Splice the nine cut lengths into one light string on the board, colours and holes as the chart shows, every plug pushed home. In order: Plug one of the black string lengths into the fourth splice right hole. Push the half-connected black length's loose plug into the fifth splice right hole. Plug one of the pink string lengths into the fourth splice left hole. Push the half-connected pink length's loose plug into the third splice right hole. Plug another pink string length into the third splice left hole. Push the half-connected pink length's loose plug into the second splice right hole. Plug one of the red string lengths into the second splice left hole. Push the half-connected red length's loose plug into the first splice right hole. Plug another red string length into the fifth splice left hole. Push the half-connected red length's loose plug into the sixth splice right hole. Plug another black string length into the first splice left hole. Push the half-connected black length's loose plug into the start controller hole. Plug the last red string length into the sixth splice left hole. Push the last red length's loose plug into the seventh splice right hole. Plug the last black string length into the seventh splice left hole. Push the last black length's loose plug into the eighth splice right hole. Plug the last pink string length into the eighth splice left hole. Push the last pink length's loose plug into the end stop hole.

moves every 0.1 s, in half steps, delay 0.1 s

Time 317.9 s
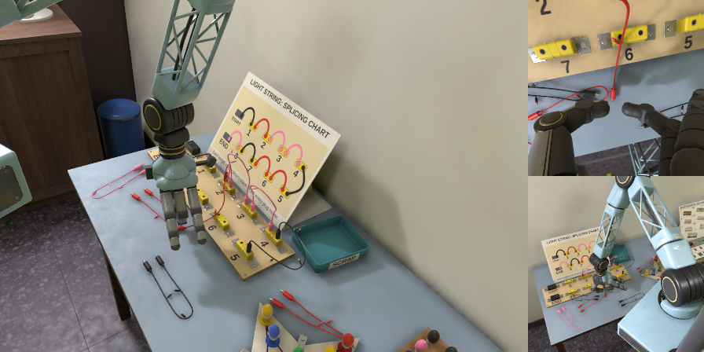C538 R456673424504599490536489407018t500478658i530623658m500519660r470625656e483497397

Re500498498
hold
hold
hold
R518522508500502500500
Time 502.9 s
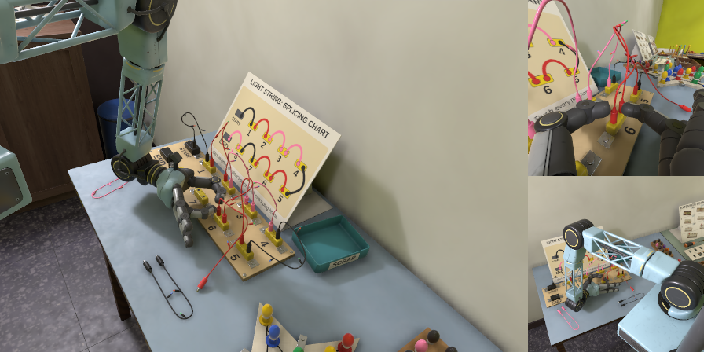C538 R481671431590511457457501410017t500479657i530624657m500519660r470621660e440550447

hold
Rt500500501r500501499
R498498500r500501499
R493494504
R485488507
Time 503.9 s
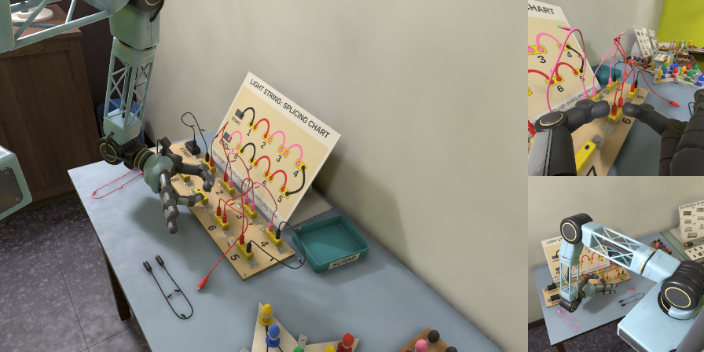C538 R471663436589520459457501410018t500478658i530624657m500520660r470623658e438540448

R444452526512500526500
R466472515508502517500
R489490504
hold
hold
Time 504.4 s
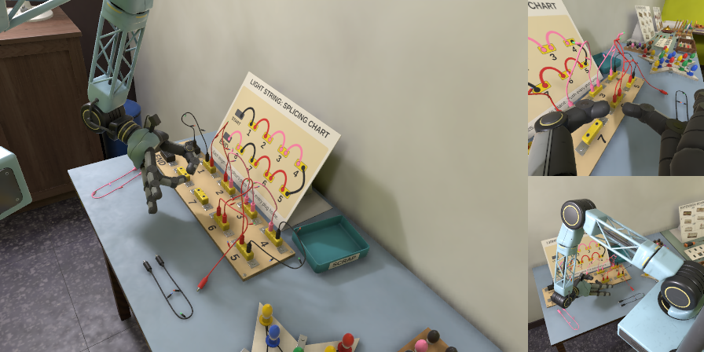C538 R461655441584537460457501410018t500478658i530624657m500520660r470623658e440523445

hold
hold
hold
R509474478494488518500e531452473
R519450457489478535500e559398440
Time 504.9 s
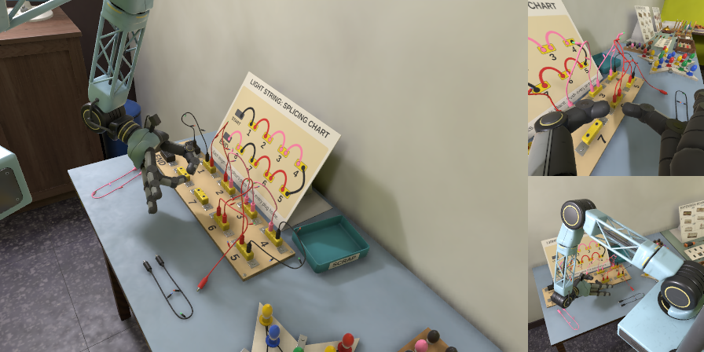C538 R461655441584537461458500409018t500478658i530624657m500520660r470623658e440523445

R528442441489472543500e570376417
R528454433489468543500
R529470426488462541500
R534484419488460541500
R537492416492458539500
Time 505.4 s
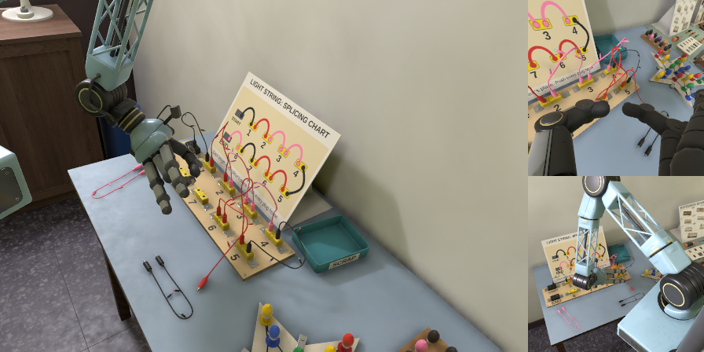C538 R468644424574565480492479403018t500478658i530624657m500520660r470623658e456494424

R537496416493456536500
R532500421497456531500e549440393
R529506426498458527500
R527518433499458525500
R526532441502460520500
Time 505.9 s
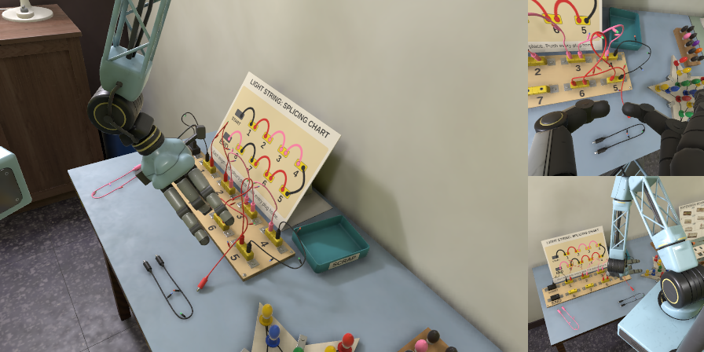C538 R476645403555583503538478410018t500478658i530625657m500520660r470623658e470477396

R526548447504462518500
R519568457505466515500
R517582464506470511500
R515588472506476509500
R511580483503484505500
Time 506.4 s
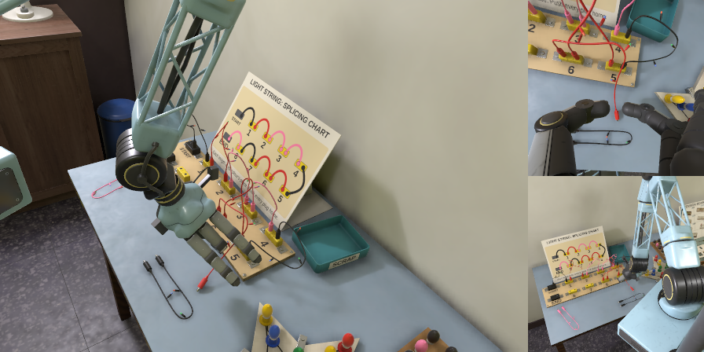C538 R481662391539590521567488427018t500478658i530625657m500520660r470623658e490488373

R507546492502492502500
R502514500
hold
hold
hold
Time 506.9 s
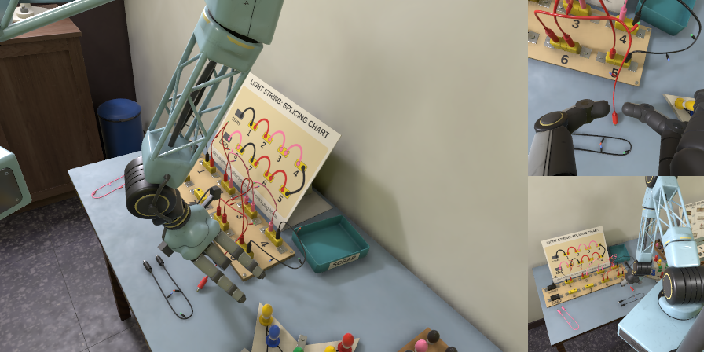C538 R482670390536590525572490431018t500478658i530625657m500520660r470623658e498500367

hold
hold
R497530495500504500500
R493558487
R494562489500504500500
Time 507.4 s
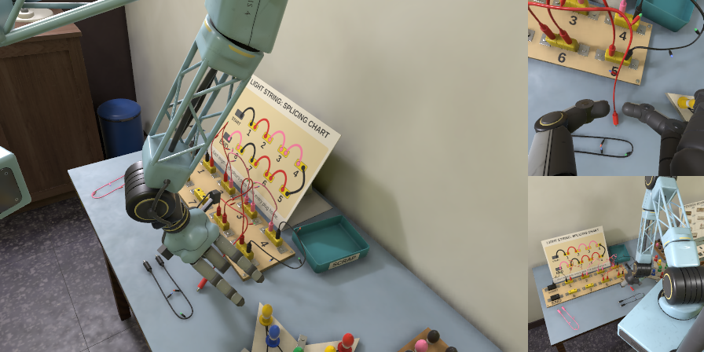C538 R481674389536590524571490430018t500478658i530625657m500520660r470623658e499502368

R496552493
R497540497500502500500
R500530498
R500516498
hold
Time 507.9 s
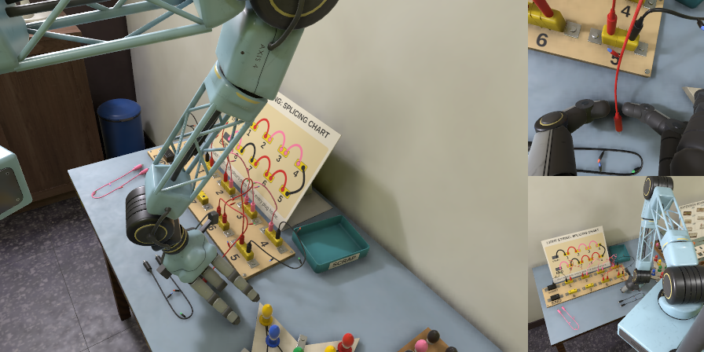C538 R481686388536590524569491429017t500479657i530625657m500520660r470623658e504518368

hold
R500492500t500501501m500498500
R500482500t500504501m500495500
R500482502m500495500
R498488500t500505500m500495500
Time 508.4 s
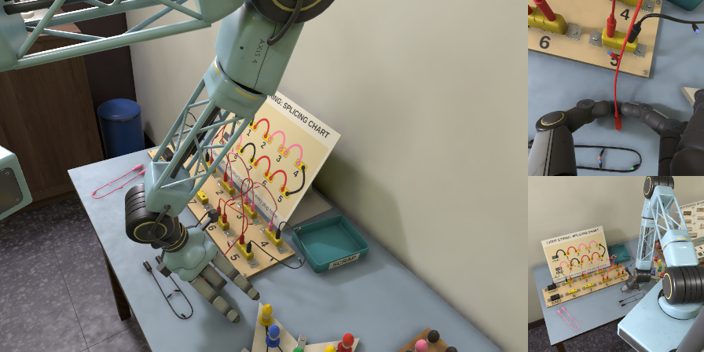C538 R481684387536590524569491428013t500481658i530625657m500517660r470623658e503516368

R498494500t500504500m500495500
Rt500504500m500495500
Rt500504500m500495500
Rt500504500m500495500
Rt500504500m500495500
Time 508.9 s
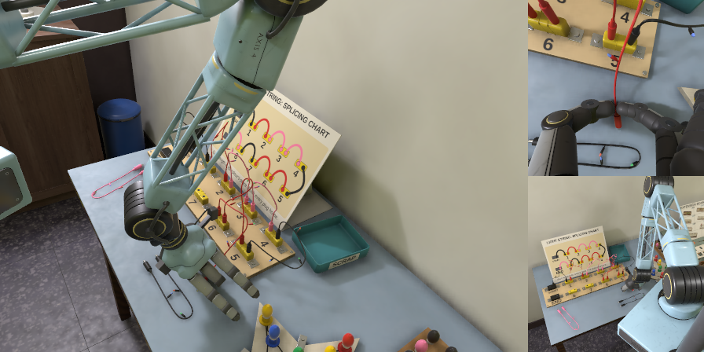C538 R480683388536590523569491429001t500486659i530625657m500510660r470623658e503515368

Rt500505499m500495499
Rt500505499m500494499
Rt500506499
Rt500504497i500499501m500492496r500501499
Rt500510493i500495504m500484489r500497502
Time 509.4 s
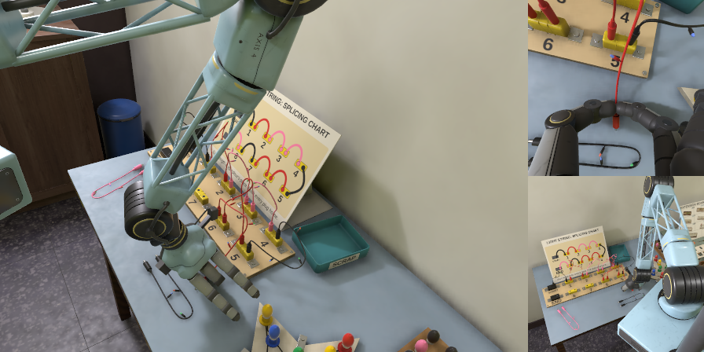C538 R480683388536590523569491429000t500489660i530625657m500508662r470623658e503515368

Ri500493506r500492506
R500492500t500509494i500492506m500484490r500491507
R500480500i500492506r500493505
R500464500i500492506r500497502
R500450500t500510493i500492505m500483490
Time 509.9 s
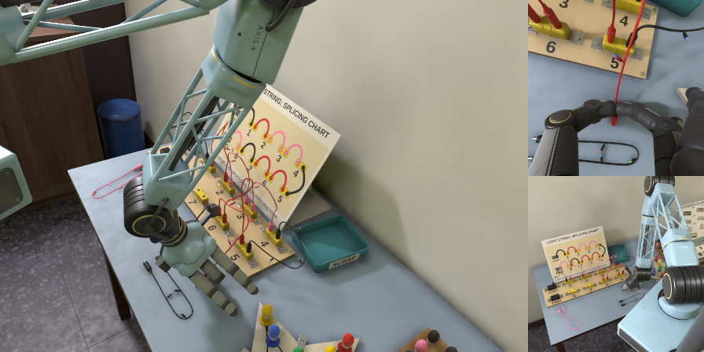C538 R481680388537590524569491429000t500489659i530615664m500508661r470608670e502512368

R500438500t500511493i500492505m500483489r500501499
R500432500i500492505m500482489
R498448500t500511492i500492504m500482488
Rt500512491i500492504m500480487
R502498502t500513491i500493504m500479486
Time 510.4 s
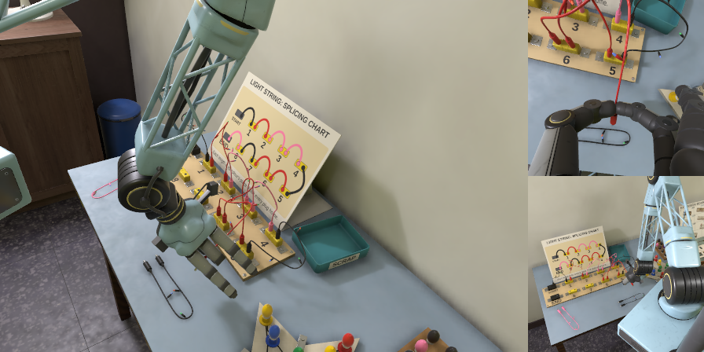C538 R480665387537590524569490429000t500489659i530603672m500507661r470603674e496495366

hold
Rt500514490i500496503m500478485
Ri500496502
Rm500477484
Rt500515490
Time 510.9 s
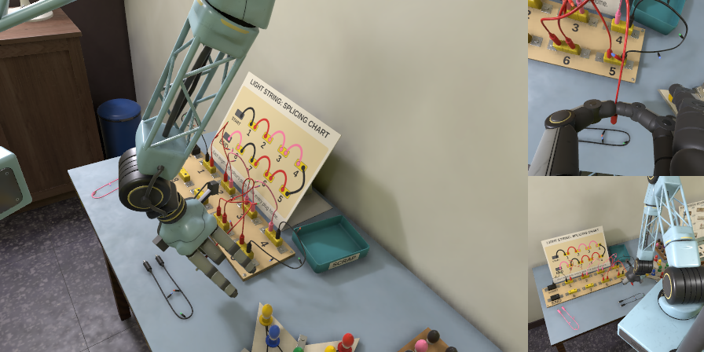C538 R481665388536590523569491429000t500489659i530596676m500507661r470602674e496494366

hold
Rt500515489m500476483
R498490509t500516489m500475482
R493460532501504496500
R487436556500510490500t500517488m500474481
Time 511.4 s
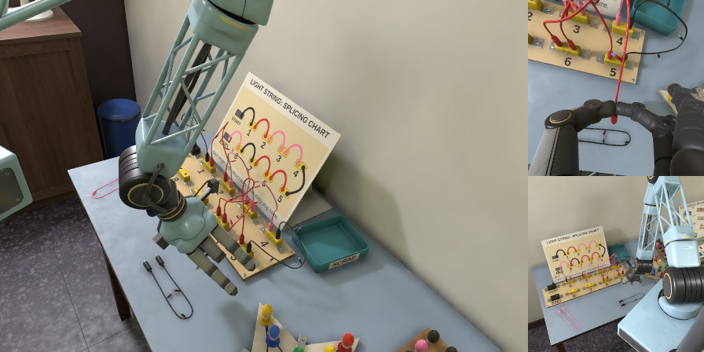C538 R480663389537590523569490428000t500489659i530594676m500507661r470602674e496494366

R483440573501516484500t500518487m500472479
R483458583502520479500m500471478
R486478587505524474500e460524607
R484490587505526468500e464552616
R480498588507528466500
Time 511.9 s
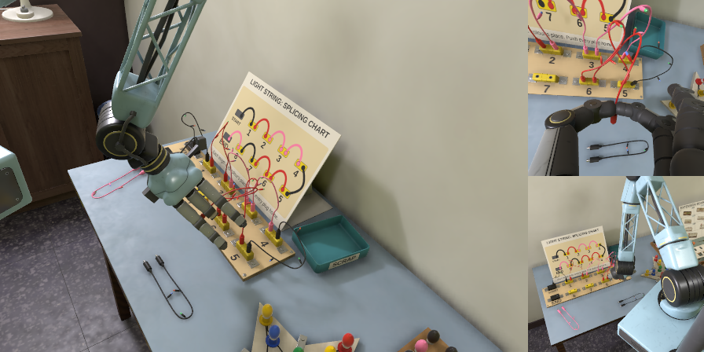C538 R477651409556581517553482417000t500489659i530594676m500507661r470602674e482486388

R479502592509528463500
R479504594512528461500
R479506594515528456500
R480510586519526453500
R481512574520524451500
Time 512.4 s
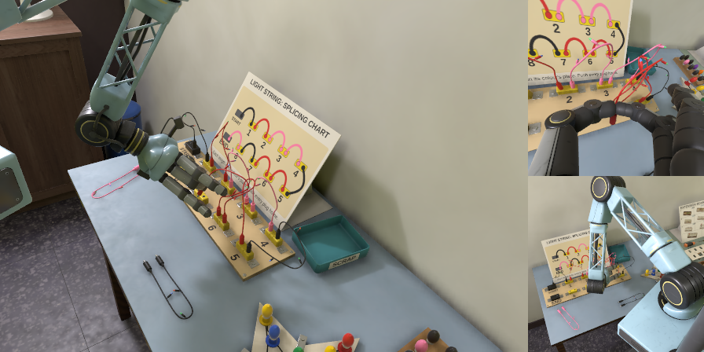C538 R473651434583555506522478405000t500489659i530594676m500507661r470602674e468506421

R486514558522522450500
R489518545522518450500
R491524535521514455500
R493530526518510461500e422594554
R496536517514506470500
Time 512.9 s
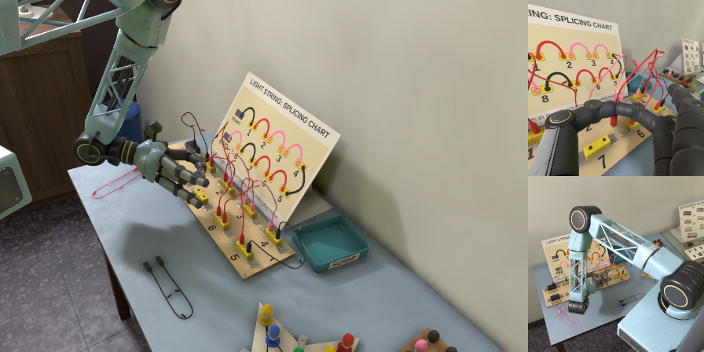C538 R470655447599516496498493400000t500489659i530594676m500507661r470602674e450536442

R497542513510502481500
R501538504506500490500e438538528
R500518502e444508524
R495502503
hold
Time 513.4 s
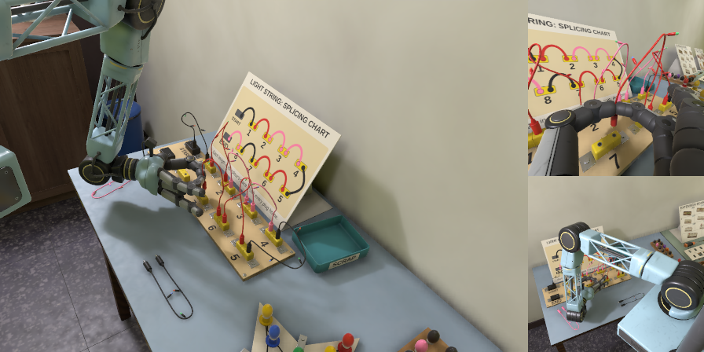C538 R469663450600503495495500400000t500489659i530594676m500507661r470602674e434550450

hold
hold
hold
hold
hold
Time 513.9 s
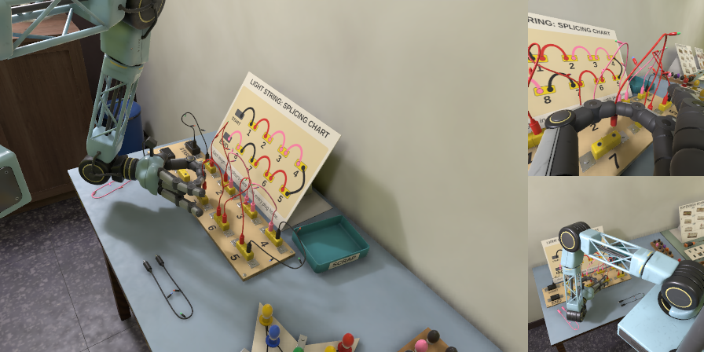C538 R470663449600504495495500400000t500489659i530594676m500507661r470602674e434549450

hold
R494504499e487504505
R489508498e473506510
R489512498e470506515
R493512497e472508510
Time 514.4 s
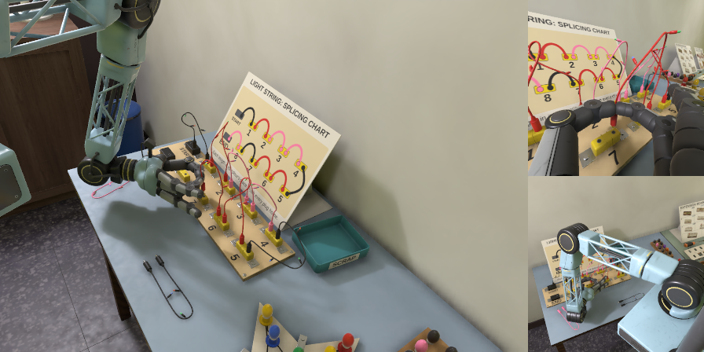C538 R468664449600504495495500400000t500489659i530594676m500507661r470602674e432550451

R498506498e483504506
Re494500501
hold
hold
hold
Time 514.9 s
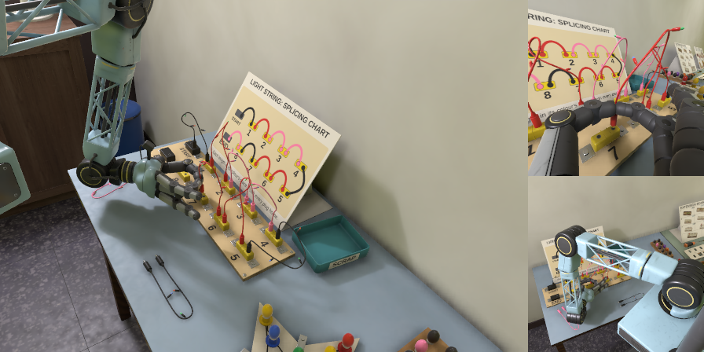C538 R468665449600504495495500400000t500489659i530594676m500507661r470602674e428550452

hold
hold
R500500500
R500502500e487498505
R500504500e479502507
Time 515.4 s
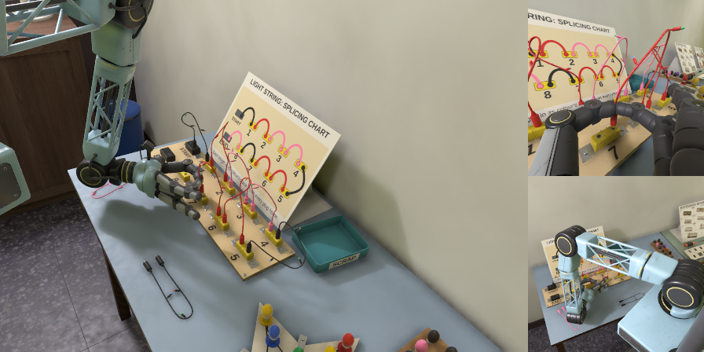C538 R468665449600504495495500400000t500489659i530594676m500507661r470602674e428550452

R500504500e477500507
R504504499e475500507
R504506499e475500507
R504504501e473496508
R504504499e473498508
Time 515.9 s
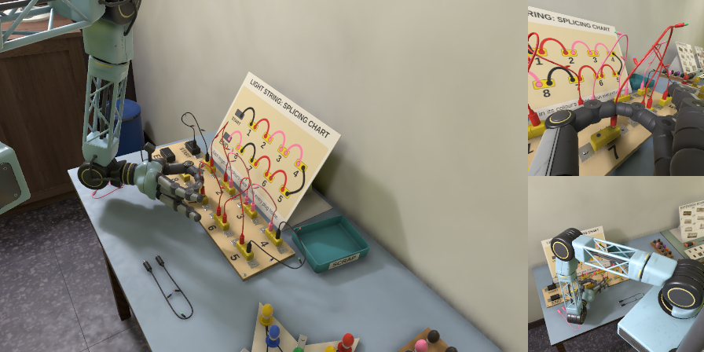C538 R468667449600504495495500400000t500489659i530594676m500507661r470602674e422550454

R504504499e480500504
R504504499e490502502
R504506499
R503508497m500472479
R498496502t500516489i500501500m500476483r500506496
